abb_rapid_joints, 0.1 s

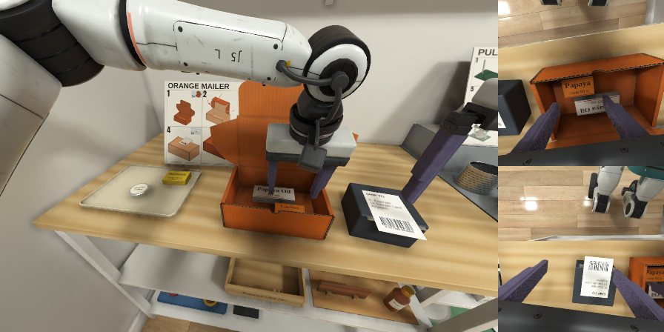R joints 132 46 -104 96 -59 103 -129, 421 -237 162, 0 0 -100, 0 100 0, 128. L joints 128 12 -105 96 -70 80 -93, 455 14 91, 27 4 -96, -15 99 0, 84. Torso joints 204. Base. Head 17 34. Camera 154 26 352, 79 24 -56, 29 -96 0
T_ROB_R: MoveAbsJ [132.1,45.8,-104.0,96.0,-59.3,103.5,-129.4], vmax, fine, tool0;
T_ROB_R: g_MoveTo 128.0;
T_ROB_L: MoveAbsJ [127.6,12.4,-105.5,96.0,-69.9,80.3,-92.9], vmax, fine, tool0;
T_ROB_L: g_MoveTo 84.2;
Set_torso [204.4];
Set_base [0.0,0.0,0.0];
Set_head [17.1,34.4];

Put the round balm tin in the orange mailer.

T_ROB_R: MoveAbsJ [132.1,45.7,-104.0,96.0,-59.2,103.5,-129.4], vmax, fine, tool0;
T_ROB_L: MoveAbsJ [132.1,18.4,-104.7,97.3,-66.5,84.4,-96.2], vmax, fine, tool0;
